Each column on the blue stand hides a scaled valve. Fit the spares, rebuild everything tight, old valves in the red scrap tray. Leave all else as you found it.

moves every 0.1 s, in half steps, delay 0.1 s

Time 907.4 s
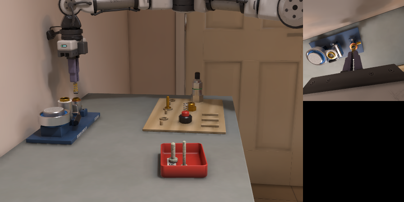C515 R437559531500600500523500597006e526494548

R500536500
R498538499
R500536500500500500500
R499524502
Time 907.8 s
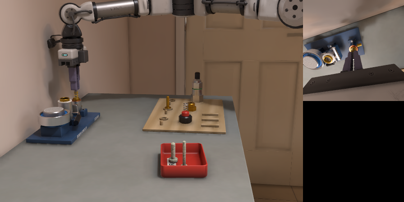C515 R437566531500600500523500597006e526498548

R502514501500500500517
hold
R500502500
hold
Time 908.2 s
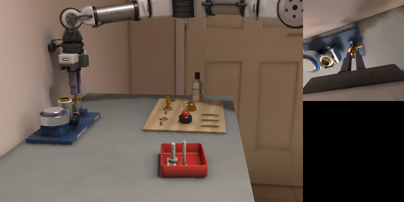C515 R438569531500600500522500597021e526499549

hold
hold
R500476500
R500454500
R502438501
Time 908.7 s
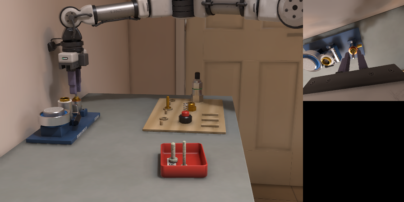C515 R437566531500600500523500597023e526499548

R511444501500500500522
R539462506
R573486509
R601508516
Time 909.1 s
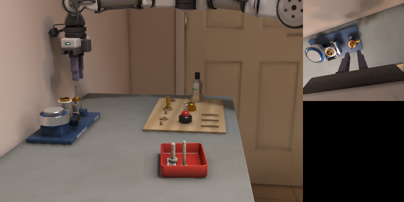C515 R442557531500600500523500597023e528493551

R613518515
R618524517
R621524516
R621526516
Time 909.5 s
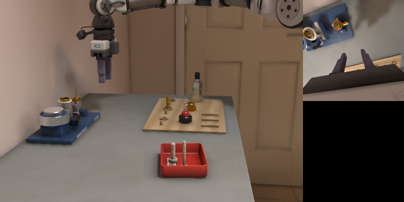C515 R464560535500600500523500597045e545490567

R619526515
R618526517
R620524518
R621524516
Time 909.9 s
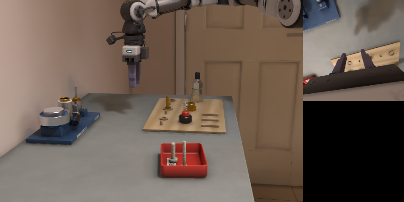C515 R487564538499600500523500597045e565490578

R619524515
R617526515
R616526516
R614530517501500498500
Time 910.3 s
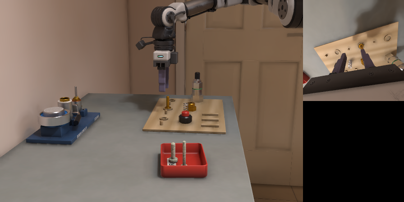C515 R511569541499600500522500597045e586489584

R604534515
R575538510
R544536506
R519522502
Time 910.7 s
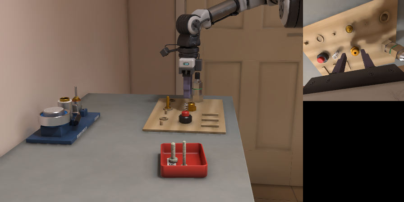C515 R528575544500600500523500597045e605489585

hold
R500500500
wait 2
R500500500
hold
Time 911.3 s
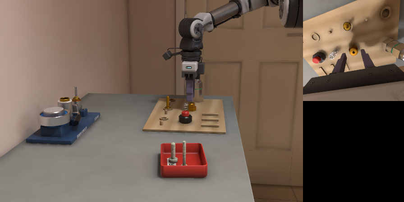C515 R530578544500600500522500597045e607491585

hold
R500518500
R500534500
R500542500
R499536502
R500526500
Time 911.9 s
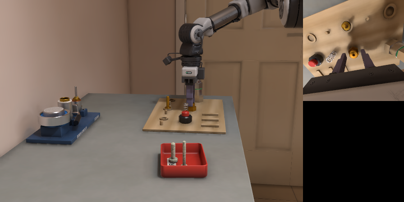C515 R530583544500600500522500597045e606493585

R500514500
hold
hold
R500500500500500500460
